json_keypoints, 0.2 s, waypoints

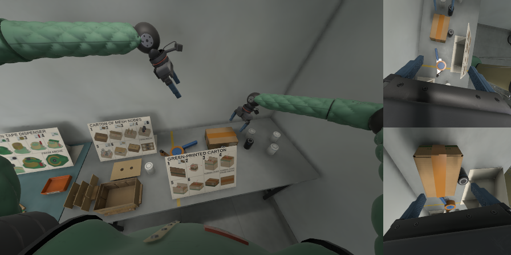R 804 -255 1012, -17 34 -93, -90 -45 0, 110. L 660 114 1370, 8 -42 -90, -98 -19 0, 110. Base. Camera 146 6 1673, 67 6 -74, 9 -100 0
{"right": {"points": [824.7, -296.0, 1122.6, 862.3, -226.4, 1011.4, 746.1, -284.2, 1011.8]}, "left": {"points": [650.0, 164.7, 1478.0, 596.3, 102.0, 1369.5, 723.4, 126.7, 1369.5]}, "base": [0.0, 0.0, 0.000]}

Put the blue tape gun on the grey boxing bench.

{"right": {"points": [838.6, -355.5, 1120.7, 878.9, -289.9, 1008.1, 762.2, -346.7, 1008.0]}, "left": {"points": [649.9, 164.3, 1477.9, 596.2, 101.6, 1369.4, 723.4, 126.4, 1369.5]}, "base": [-0.1, 0.0, 0.000]}
